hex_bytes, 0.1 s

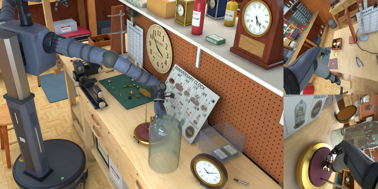R 82 1048 1302, -42 88 -20, 47 2 -88, 13, tips 15 28 124, 15 67 125, 6 45 63, -10 43 56, -22 42 50. L -582 654 2196, 0 100 0, -48 0 -88, 96, tips 15 12 123, 21 -106 124, 4 -106 125, -13 -107 122, -28 -104 102. Base. Camera 1111, 0 54 84, 100 0 0

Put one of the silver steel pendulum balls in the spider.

800800800800800800D6C7FE7D78018008008008007F28408027F081C800800800800800800800800800000800800800800800800800800800800800800800800800800800800
